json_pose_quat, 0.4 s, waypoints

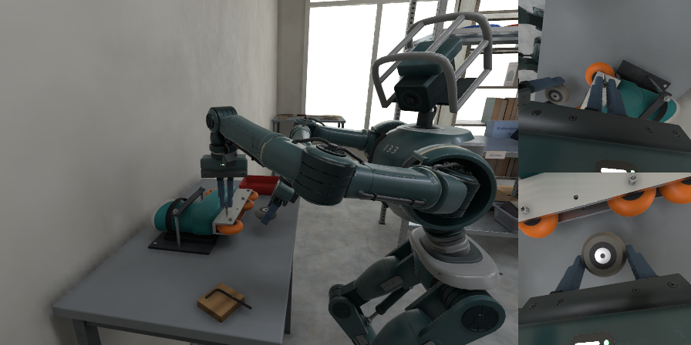R 446 80 65, 49 0 -87, 1 -100 0, 67. L 535 198 150, 0 0 -100, 98 21 0, 9. Base. Camera 330 831 438, 18 -94 -30, -98 -18 -1
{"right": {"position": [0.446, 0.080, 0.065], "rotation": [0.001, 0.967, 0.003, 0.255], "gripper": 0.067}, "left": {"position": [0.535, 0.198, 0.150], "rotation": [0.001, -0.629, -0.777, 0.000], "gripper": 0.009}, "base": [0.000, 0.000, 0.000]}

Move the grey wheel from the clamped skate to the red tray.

{"right": {"position": [0.433, -0.010, 0.069], "rotation": [-0.001, 0.966, 0.016, 0.256], "gripper": 0.057}, "left": {"rotation": [0.001, -0.629, -0.777, -0.001], "gripper": 0.000}}
